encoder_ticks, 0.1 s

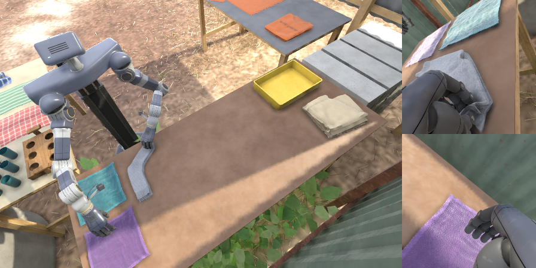R joints 39 67 -41 61 38 -78 11, 667 -365 942, 1 5 -100, 99 -16 0, 54, tips 15 12 125, 21 82 126, 4 82 126, -13 82 122, -27 84 109. L joints 65 33 -91 113 60 -69 -33, 377 40 814, 5 -15 -99, -31 94 -16, 0, tips 16 -47 120, 22 -60 124, 4 -60 123, -13 -58 121, -28 -60 110. Torso joints 521. Base. Camera 1164 -117 1959, -43 32 -84, 70 70 -9
2488,2811,1577,2746,2481,1161,2170,54,15,12,125,21,82,126,4,82,126,-13,82,122,-27,84,109,2788,2424,1013,3330,2729,1266,1667,0,16,-47,120,22,-60,124,4,-60,123,-13,-58,121,-28,-60,110,521,0,0,2048

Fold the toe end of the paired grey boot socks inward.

2488,2812,1577,2745,2481,1161,2169,55,15,12,125,21,81,126,4,82,126,-13,82,122,-28,83,109,2784,2423,1009,3325,2724,1267,1666,0,20,-72,106,20,-39,116,5,-54,121,-13,-57,121,-28,-60,110,521,0,0,2048
